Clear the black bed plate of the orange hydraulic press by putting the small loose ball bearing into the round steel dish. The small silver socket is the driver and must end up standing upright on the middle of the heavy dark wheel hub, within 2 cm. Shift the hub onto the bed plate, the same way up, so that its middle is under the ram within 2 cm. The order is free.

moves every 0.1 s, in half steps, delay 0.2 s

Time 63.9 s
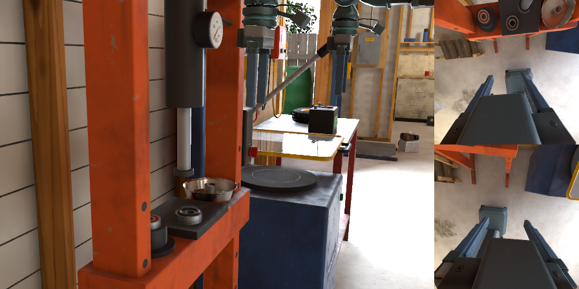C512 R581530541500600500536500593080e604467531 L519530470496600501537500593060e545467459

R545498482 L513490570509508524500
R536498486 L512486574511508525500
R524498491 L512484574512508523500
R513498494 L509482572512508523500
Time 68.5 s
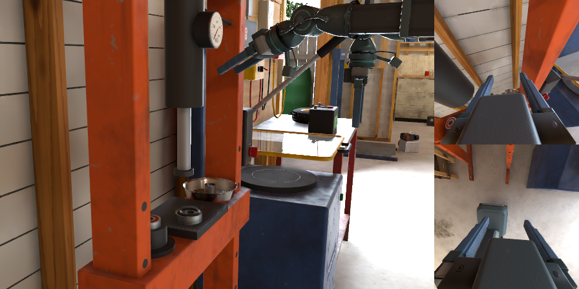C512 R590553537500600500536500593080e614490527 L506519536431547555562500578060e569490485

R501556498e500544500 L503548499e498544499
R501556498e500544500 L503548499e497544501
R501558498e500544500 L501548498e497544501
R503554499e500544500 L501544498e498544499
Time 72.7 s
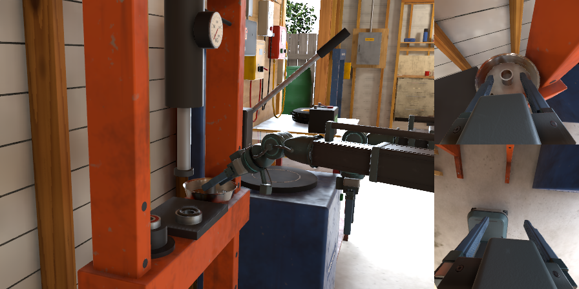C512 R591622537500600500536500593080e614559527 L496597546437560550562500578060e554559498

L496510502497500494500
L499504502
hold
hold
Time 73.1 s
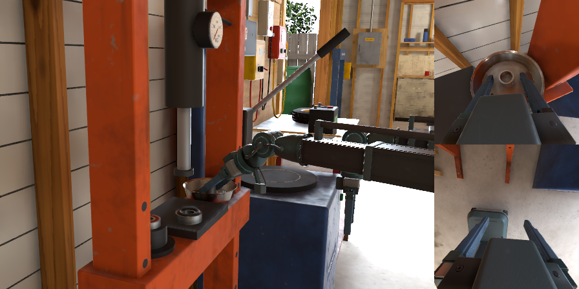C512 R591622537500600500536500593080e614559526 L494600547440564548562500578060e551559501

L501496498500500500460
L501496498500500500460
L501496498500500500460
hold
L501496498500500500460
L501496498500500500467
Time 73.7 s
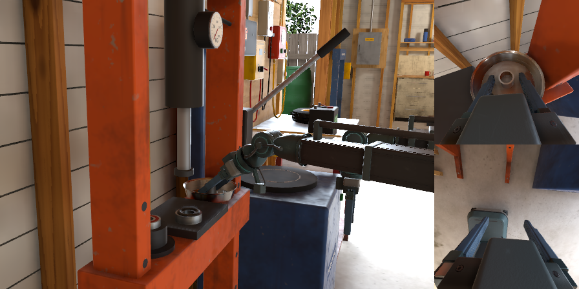C512 R591622537500600500536500593080e614559527 L494600547440564548562500578040e551559501

hold
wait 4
R501492498 L503492499
R501480498e500482500 L503478499e500482500
R501462498e500466500 L503462499e500466500
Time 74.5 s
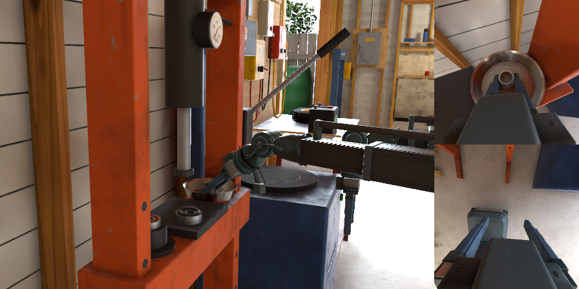C512 R591622537500600500536500593080e614559526 L494600547440564548562500578029e551559501

R501450498e500456500 L501448498e501456498
R501448498e500454500 L501446498e501454498
R501454498e500458500 L501454498e500458500
R500470500e500472500 L501468498e500472500
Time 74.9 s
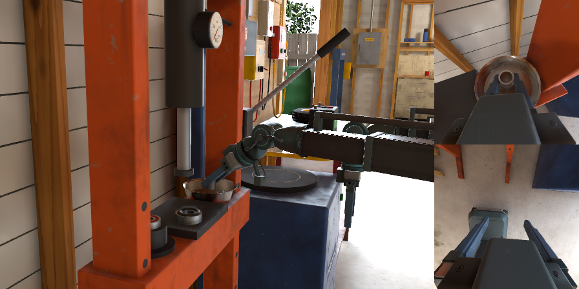C512 R591614537500600500536500593080e614550526 L494592547440564548562500578029e551550501

hold
R503498499
L503498499
hold
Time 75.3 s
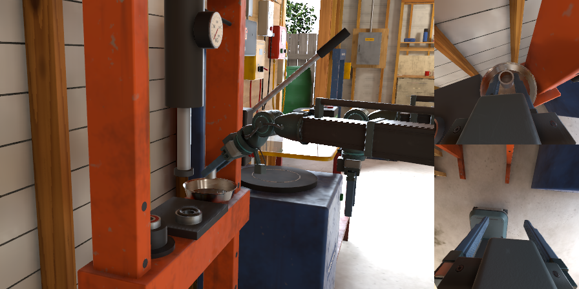C512 R590609537500600500536500593080e614547527 L494587547440564548562500578029e551547501

hold
L501496487
L501494470501498503500
L502492445501494503500
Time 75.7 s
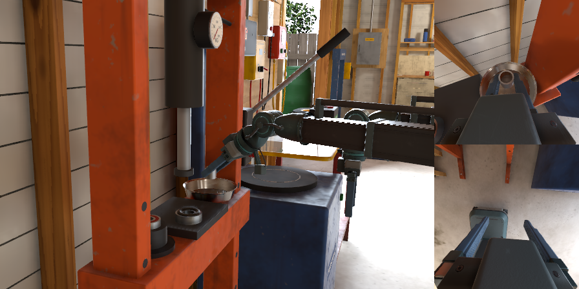C512 R591609537500600500536500593080e614547526 L494587547440564548562500578029e551547500

L502492425501490503500
L501490408502488504500
L497490401502486504500
L495490397502486504500
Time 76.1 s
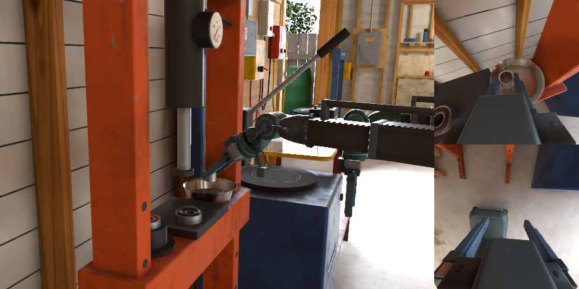C512 R591609537500600500536500593080e614547526 L494586534437563545558500581029e554547488

L491492400501486503500
L485492399501486503500
L479492402501486503500
L470494404502486501500
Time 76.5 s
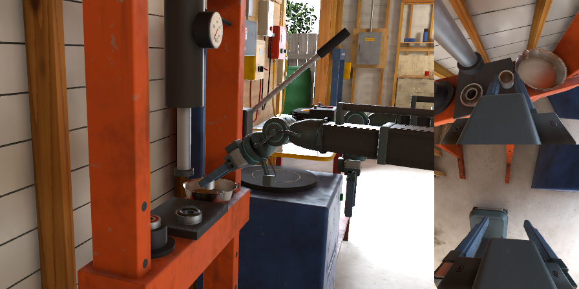C512 R591609537500600500536500593080e614547527 L492585513431561539550500587029e557547473

L461496408500486500500
L455496411500486500500
L448496414500486500500
L443498418500486500500
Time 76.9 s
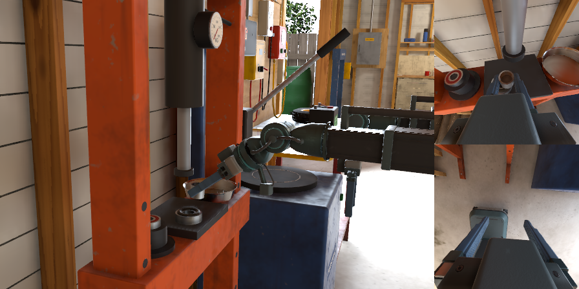C512 R591609537500600500536500593080e614547527 L485585492427560533541500591029e552547460

L440498421498486499500
L444498426498488499500
L450498434500490500500
L464496451500492500500
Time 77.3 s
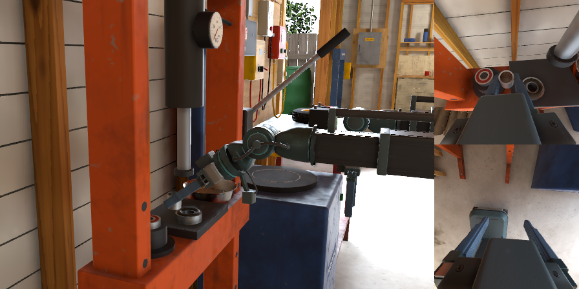C512 R591609537500600500536500593080e614547526 L472585475425561525532500595029e542547450

L479496469500494500500
L492496486
hold
hold
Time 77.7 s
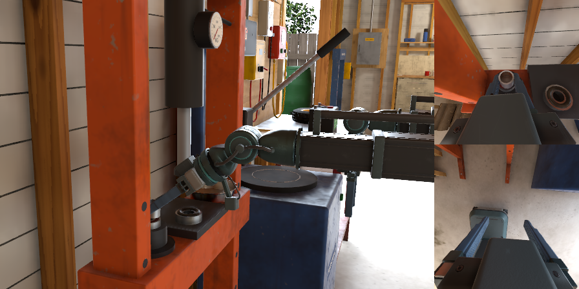C512 R591609537500600500536500593080e614547526 L465585466424561521527500596029e537547446

L503496499
hold
L500496500
L498500503498500499500
L497502505498500496500
L498504503
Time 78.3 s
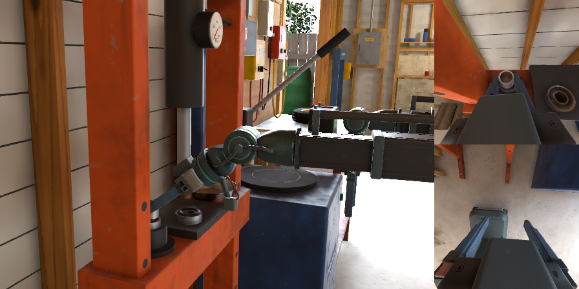C512 R591609537500600500536500593080e614547526 L464585466424561521527500596029e536547446

L500502500499500497500
L502502501499500497500
hold
L503500499501500498500
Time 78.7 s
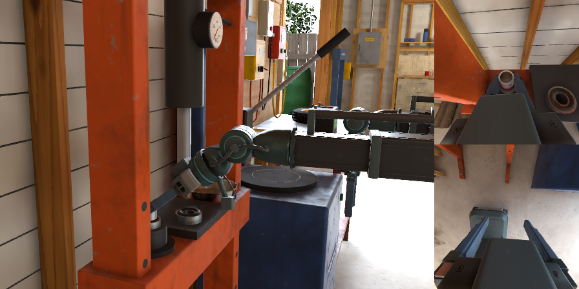C512 R591609537500600500536500593080e614547526 L464587467426564520527500596029e535547447

hold
L501500498499500497500
hold
L503496499500500500500
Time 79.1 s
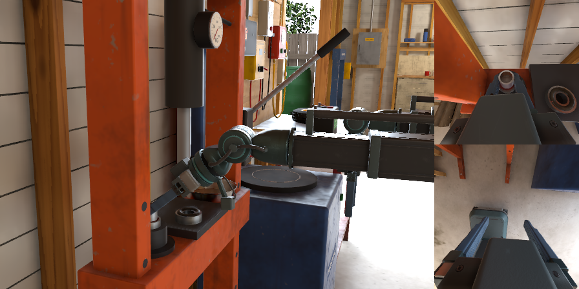C512 R591609537500600500536500593080e614547526 L464587467426564521527500596029e534547447

hold
hold
hold
hold
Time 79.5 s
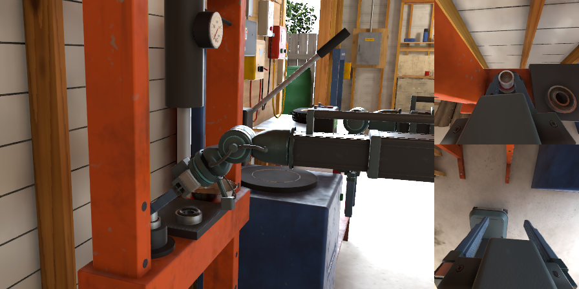C512 R591609537500600500536500593080e614547526 L464587467426564521527500596029e534547447

hold
L500498500500500500540
L500498500498500499540
L500498500500500500540
L503498499500500500540
L503496499500500500534
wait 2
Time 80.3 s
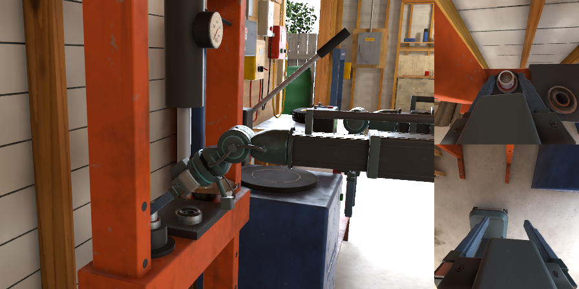C512 R591609537500600500536500593080e614547526 L464587467427565521527500596068e534547447

hold
L505496499
L515494495499500502500
L530492492500500504500
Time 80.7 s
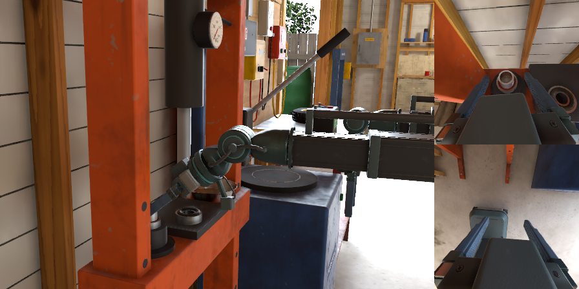C512 R591609537500600500536500593080e614547526 L464587467427565521527500596080e534547447

L552488491501500505500
L566484499500502507500
L569484524502506508500
L566484550503510506500
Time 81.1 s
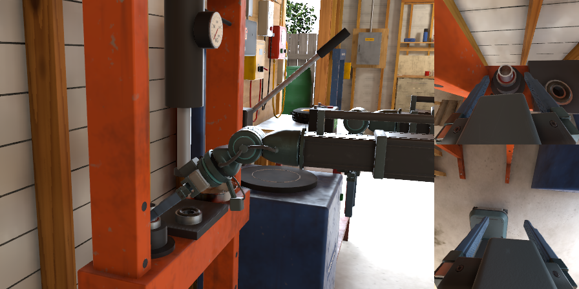C512 R591609537500600500536500593080e614547526 L471586466425562521527500596080e545547445

L560486568503514506500
L556486574501514505500
L548486572501514505500
L542488564501512505500
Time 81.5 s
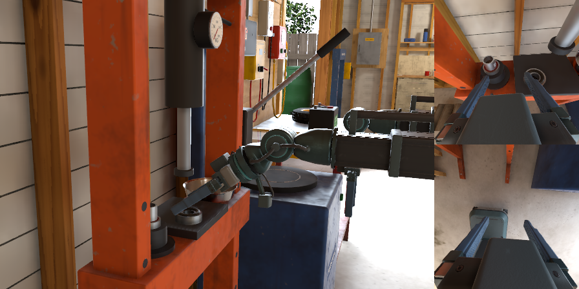C512 R591609537500600500536500593080e614547526 L485583477424558528535500594080e558547451

L530490543502508504500
L520492525
L509494512502504501500
hold
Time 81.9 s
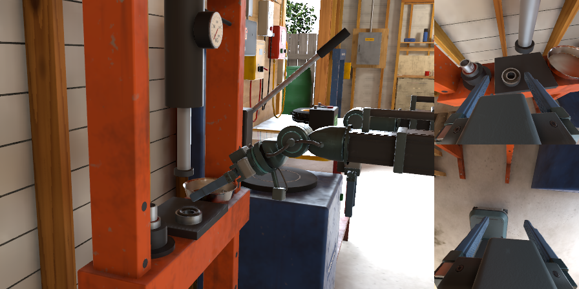C512 R591609537500600500536500593080e614547526 L493582488424555534541501591080e563547457

L501498498500500500500
hold
hold
R501500498 L501500498
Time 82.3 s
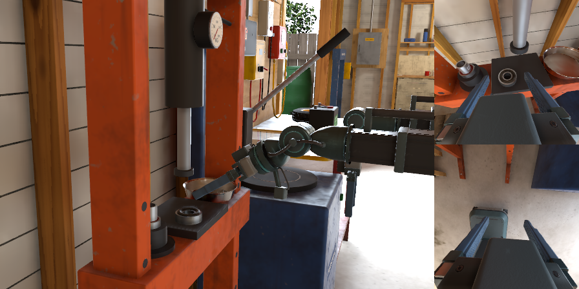C512 R591609537500600500536500593080e614547526 L493581490424555535542500591080e564547457

R501510498e500514500 L501510498e501514498
R503528499e500530500 L501526498e501530498
R502542501e500542500 L503540499e500542500
R500544500e500546500 L503544499e500546500
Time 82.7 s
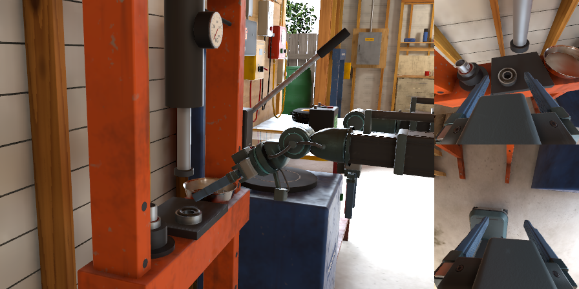C512 R591612537500600500536500593080e614550526 L493584489424555534542500591080e563550457

R501538498e500540500 L503538499e500540500
R503522499e500524500 L501522498e500524500
hold
hold
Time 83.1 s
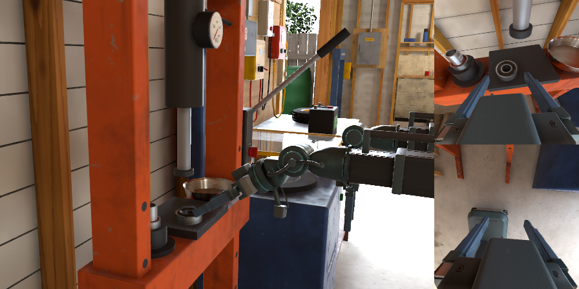C512 R591621537500600500536500593080e614558526 L493593489424555534542500591080e564558457

R501496498
hold
hold
L496502502499500497500
L487506506499500495500
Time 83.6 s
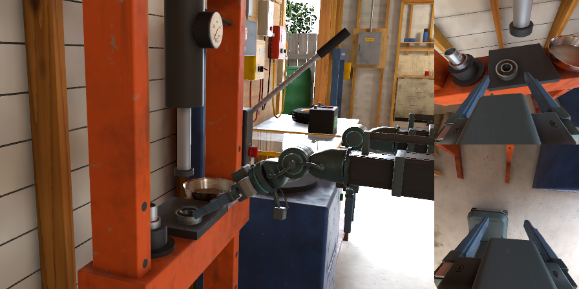C512 R591621537500600500536500593080e614558526 L493593489424555534542500591080e563558457

L475514511496500491500
L468520516494500490500
L468516516494500490500
L473510514497500494500
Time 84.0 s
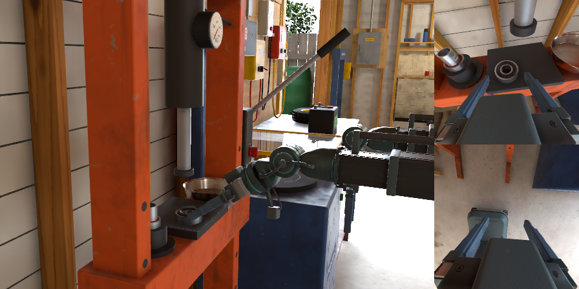C512 R591621537500600500536500593080e614558526 L488596492428561533542500591080e556558460

L478504510498500496500
L484502507499500497500
L492500502
hold
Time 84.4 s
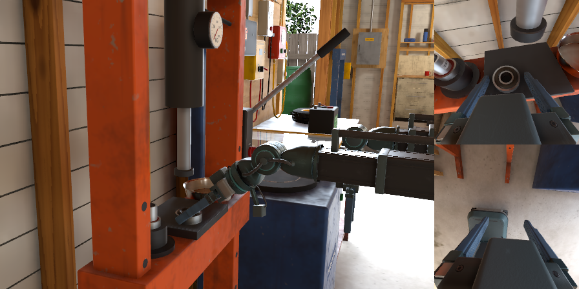C512 R591621537500600500536500593080e614558526 L483598494430564532542501591080e550558463

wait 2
L503496499500500500460
L503496499500500500460
L502498501500500500460
hold
L501496498500500500460
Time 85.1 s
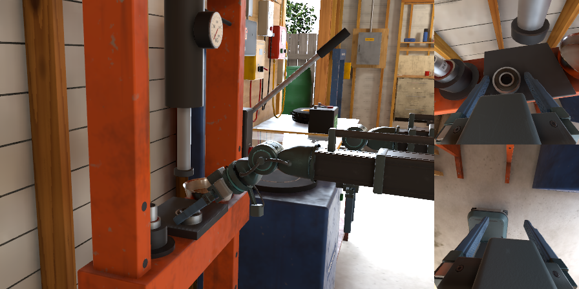C512 R591621537500600500536500593080e614558526 L483598495430564532542500591079e549558464

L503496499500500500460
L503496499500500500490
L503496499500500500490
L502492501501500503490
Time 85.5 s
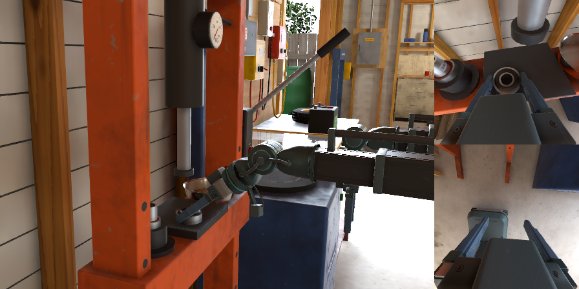C512 R591621537500600500536500593080e614558526 L482598495430564532542500591059e549558464

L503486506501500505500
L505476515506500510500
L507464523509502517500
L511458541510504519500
